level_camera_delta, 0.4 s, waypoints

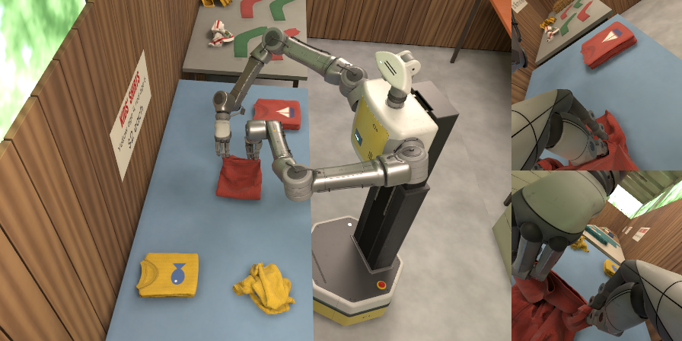R -72 1459 1403, -1 96 -27, -2 -28 -96, 0, tips 17 44 135, 26 55 136, 8 56 136, -11 51 132. L 60 1460 1394, 3 98 -21, 13 -21 -97, 0, tips 17 -43 135, 26 -57 136, 4 -53 134, -12 -52 131. Base. Camera 1590, 3 74 67, 100 -4 0

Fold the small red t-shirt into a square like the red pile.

R503534536497500500500t507547472i492471485m497484491r500501500 L503533535498501500501t507453472i493528485m501511494 B500500500
